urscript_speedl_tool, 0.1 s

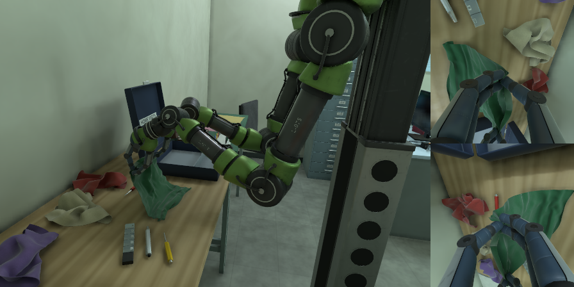R -226 379 1004, -33 94 5, 93 34 -16, 0, tips 0 -7 146, 12 3 147, -12 4 147. L -255 378 838, -33 94 6, -93 -34 16, 0, tips 0 6 146, 12 -5 147, -12 -5 147. Base. Camera 1356, 1 31 95, 100 -5 0

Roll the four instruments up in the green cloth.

speedl(in_tool([0.013, -0.076, -0.120, 0.27, -0.02, 0.01]), a=5) # right
rq_move(255) # right
set_thumb([0.000, 0.000, 0.000]) # right
set_index([0.000, 0.000, 0.000]) # right
set_middle([0.000, 0.000, 0.000]) # right
speedl(in_tool([-0.002, 0.077, -0.126, -0.27, 0.06, 0.02]), a=5) # left
rq_move(255) # left
set_thumb([0.000, 0.000, 0.000]) # left
set_index([0.000, 0.000, 0.000]) # left
set_middle([0.000, 0.000, 0.000]) # left
set_base([0.000, 0.000, 0.00])
